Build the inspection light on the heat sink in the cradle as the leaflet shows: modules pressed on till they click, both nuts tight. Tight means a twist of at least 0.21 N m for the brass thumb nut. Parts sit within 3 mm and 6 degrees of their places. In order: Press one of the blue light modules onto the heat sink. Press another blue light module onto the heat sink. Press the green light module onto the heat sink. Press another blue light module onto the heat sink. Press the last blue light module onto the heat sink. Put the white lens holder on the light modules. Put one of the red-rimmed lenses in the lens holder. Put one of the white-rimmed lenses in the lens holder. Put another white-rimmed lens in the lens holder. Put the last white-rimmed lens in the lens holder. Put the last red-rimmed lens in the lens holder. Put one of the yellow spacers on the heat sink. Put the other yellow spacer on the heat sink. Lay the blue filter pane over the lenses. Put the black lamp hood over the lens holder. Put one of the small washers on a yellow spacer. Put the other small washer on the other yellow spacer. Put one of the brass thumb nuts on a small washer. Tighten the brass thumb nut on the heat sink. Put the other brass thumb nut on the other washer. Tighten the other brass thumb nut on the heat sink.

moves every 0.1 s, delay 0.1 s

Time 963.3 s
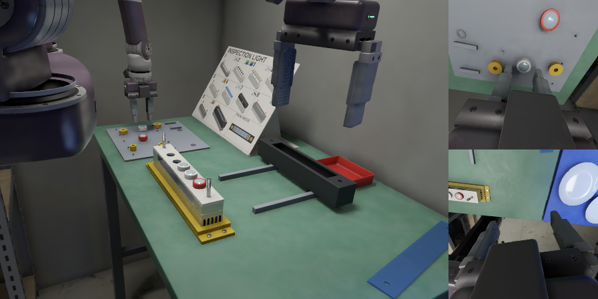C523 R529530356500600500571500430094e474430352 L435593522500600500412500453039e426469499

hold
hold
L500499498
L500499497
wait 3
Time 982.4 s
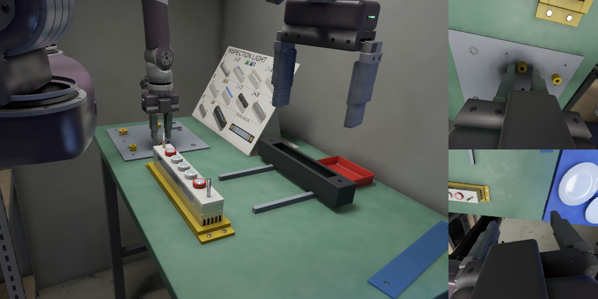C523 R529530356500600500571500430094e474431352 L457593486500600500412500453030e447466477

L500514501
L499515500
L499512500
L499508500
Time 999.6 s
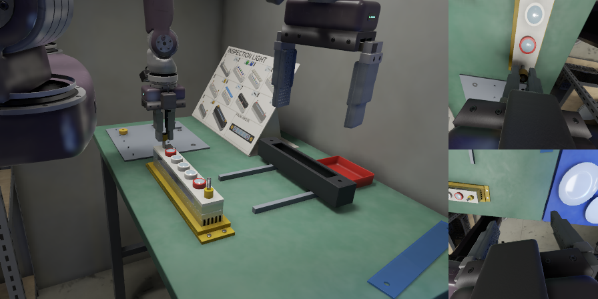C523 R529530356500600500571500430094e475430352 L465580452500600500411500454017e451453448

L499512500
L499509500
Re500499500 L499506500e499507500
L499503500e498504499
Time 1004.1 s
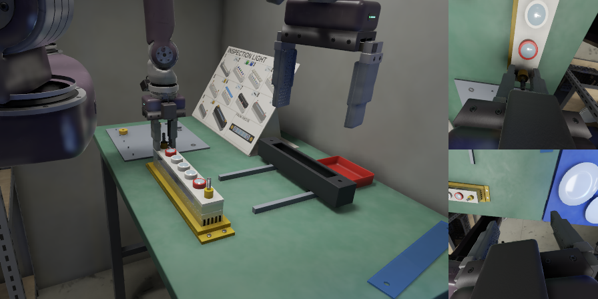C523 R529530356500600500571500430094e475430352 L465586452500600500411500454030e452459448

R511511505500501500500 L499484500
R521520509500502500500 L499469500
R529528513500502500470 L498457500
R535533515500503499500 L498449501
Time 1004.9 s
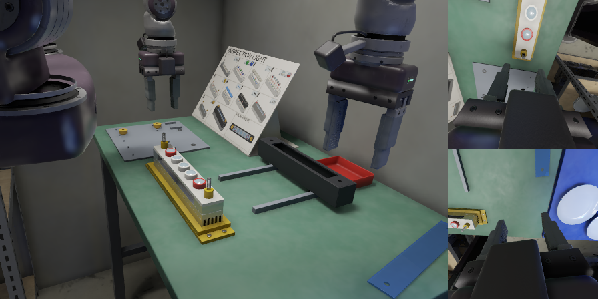C523 R550549364498600500567501426064e498447357 L464558453501600500411501454063e433437444

R537534516501504498500 L489456526
R532530514 L485468536
R526524512500502498500 L483482542
R518516508 L484492541
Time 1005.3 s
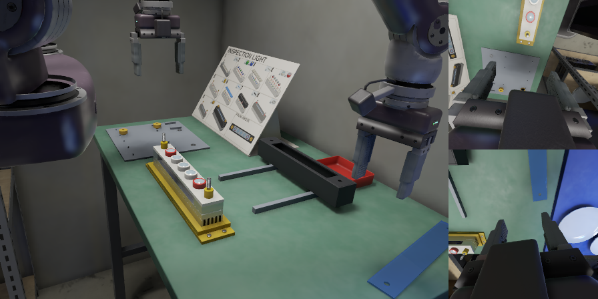C523 R565563370499600500564501423064e511464361 L461540463501600500411501454094e419429443

R511509505500501499500 L486497535
L489499524
R501500500 L493500515
L496500507
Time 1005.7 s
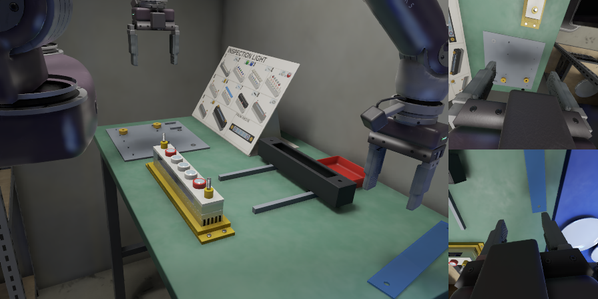C523 R570568373499600500563500422064e514472362 L456538478500600499411500454094e418429448

hold
R499499500
hold
B501500500
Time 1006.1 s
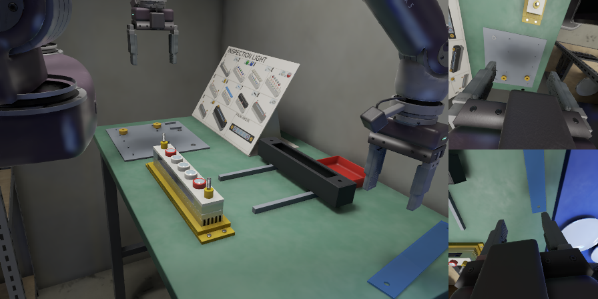C523 R571568373500600500563500422064e514472362 L455538479500600500411500454094e418429449

B509498500
B522496500
B536493500
B545491500
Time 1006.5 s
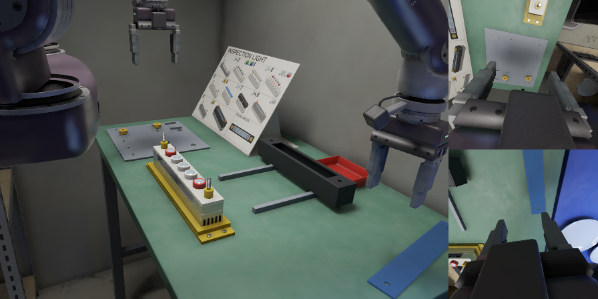C523 R573567374500600500563500422064e518472363 L457538480500600500411500454094e422430450

B546490500
B540492500
B528495500
hold
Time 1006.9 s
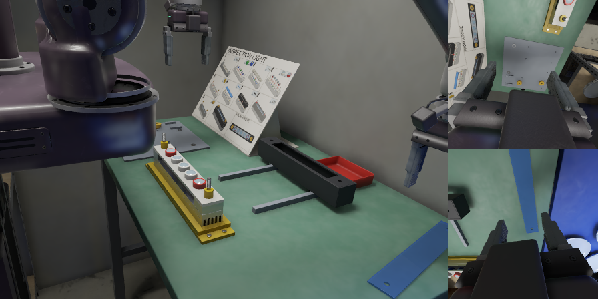C523 R594569379499600500563501422064e536472368 L478539486499600500411499454094e440430455

hold
hold
hold
hold
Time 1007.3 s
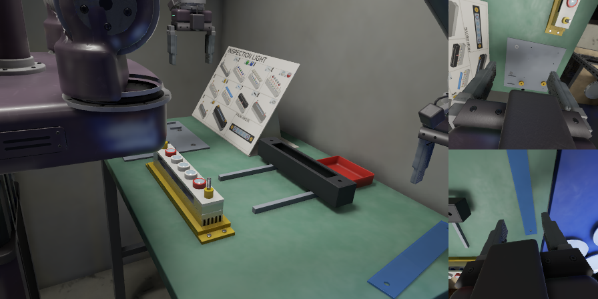C523 R594568380500600500563500422064e538471369 L479538486500600500411500454094e442429455

hold
hold
hold
hold
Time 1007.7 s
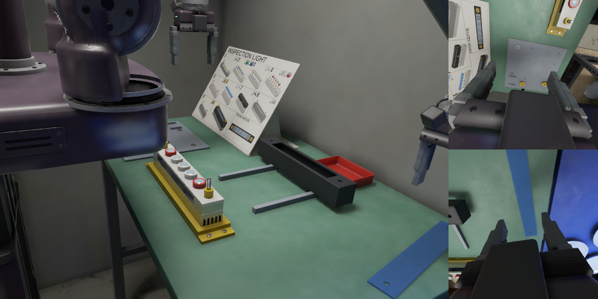C523 R595569380499600500563500422064e539472369 L480539487499600500411499454094e442430456

hold
R500501500
R501507500
R500514500
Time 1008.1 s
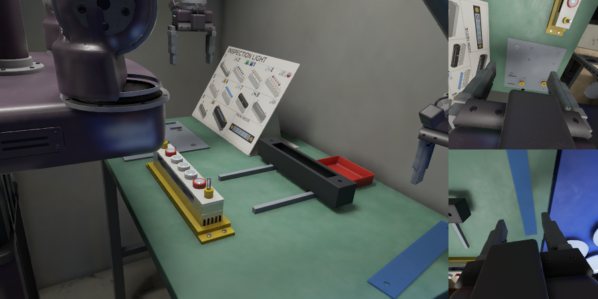C523 R595568380500600500563500422064e539472369 L479538487500600500411500454094e442429456

R500528499
R501540498
R502547498
R501546499
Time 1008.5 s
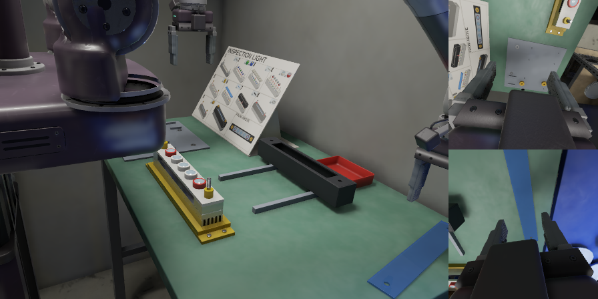C523 R596579380499600500563500422064e541480369 L479538487500600500411500454094e442429456

R500540499
R500531499
R499521499
R499513500
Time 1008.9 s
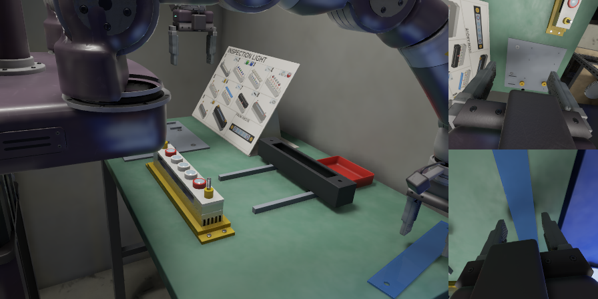C523 R596597379499600500563501422064e544495370 L480538487500600500411500454094e442429456

R499509500
R499507500
R499504500
hold
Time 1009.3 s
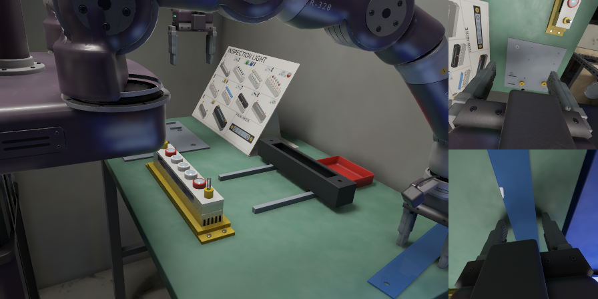C523 R596602379499600500563500422064e544499370 L479538487500600500411500454094e442429456

hold
R499500500500500500460
R499500500500500500460
R499500500500500500460
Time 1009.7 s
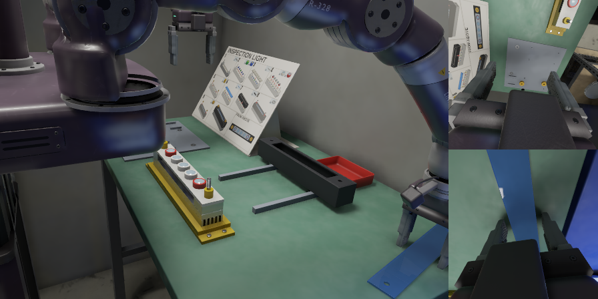C523 R596602379500600500563500422052e544499370 L479538487500600500411500454094e442429456

R499500500500500500490
R499500500500500500490
R499500500500500500490
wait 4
R499492499
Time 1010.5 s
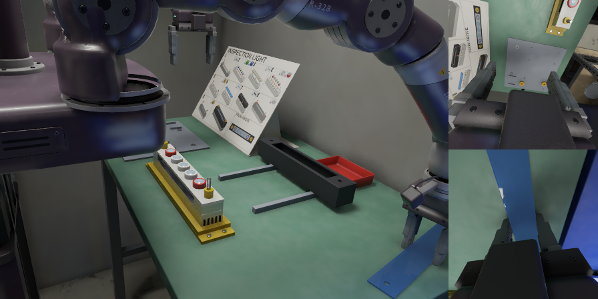C523 R596602379500600500563500422045e544499370 L479538487500600500411500454094e442429456

R499482499
R499465500500499500500
R498454500500497500500
R498450500500491501500
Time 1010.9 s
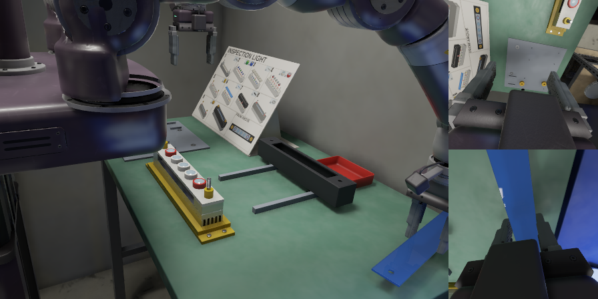C523 R597592379501600500563500423045e543493370 L480538487500600500411500454094e442429456

R497454501500486501500
R495458505500482501500
R490463511500481500500
R482471519500481500500
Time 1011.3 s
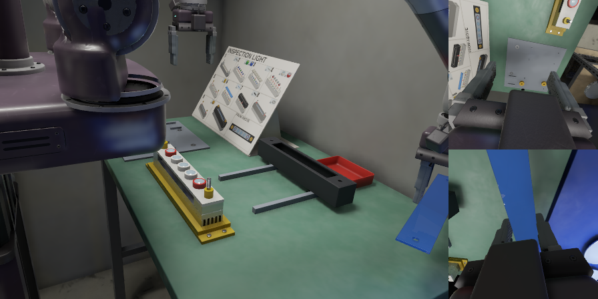C523 R595574381500600500578500438045e540477370 L479538486500600500411500454094e442429456

R476481525500481501500
R473490529500481501500
R472496530500481500500
R472498530500481500500
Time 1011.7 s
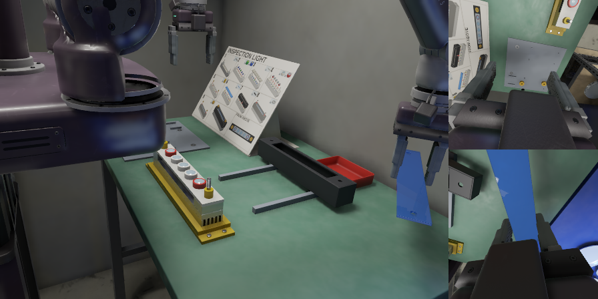C523 R586568391500600500592500461045e535467375 L479538487500600500411500454094e442429456

R472499530500480501500
R472499530500481501500
R471499530500481501500
R472498530501481500500
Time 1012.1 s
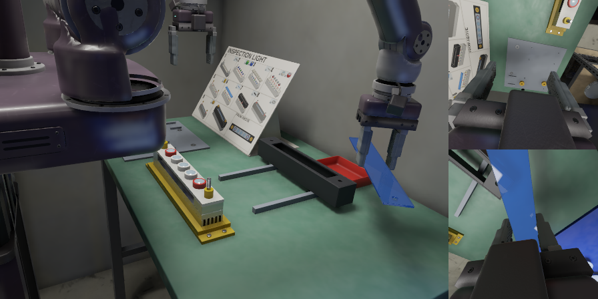C523 R575568404500600499599500488045e529463383 L479538487500600500411500454094e442429456

R472499530501481500500
R472499530501481500500
R472499529500481501500
R473499529500481501500
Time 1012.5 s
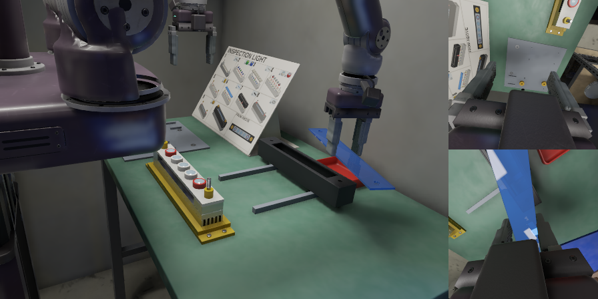C523 R563568417500600500599500516045e523460390 L479538487500600500411500454094e442429456

R474499528500482500500
R477499525501485500500
R480499520501487500500
R486498514501491500500
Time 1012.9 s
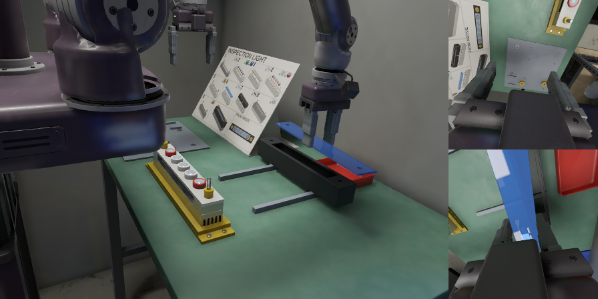C523 R553568428500600500592500539045e517460397 L479538487500600500411500454094e442429456

R492498508500494500500
R496499503
hold
hold
